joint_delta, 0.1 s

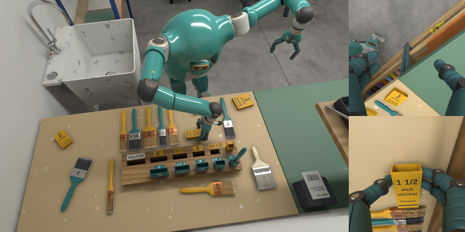R joints 127 57 -106 105 -79 77 -95, 482 -170 25, -5 -21 -98, 96 -27 1, 41, tips 0 -29 145, 12 29 146, -12 29 146. L joints 138 132 -93 133 -69 105 62, 279 427 176, -1 0 -100, 85 52 -1, 92, tips 0 55 146, 12 -54 147, -12 -54 147. Torso joints 396. Base. Camera 842 -411 1010, -46 14 -88, 37 93 -5

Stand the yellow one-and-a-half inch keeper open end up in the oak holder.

R546508489531504498610485t500505499i500496499m500496499 L500500500500500500500501t500500500i500500500m500500500 B500500500
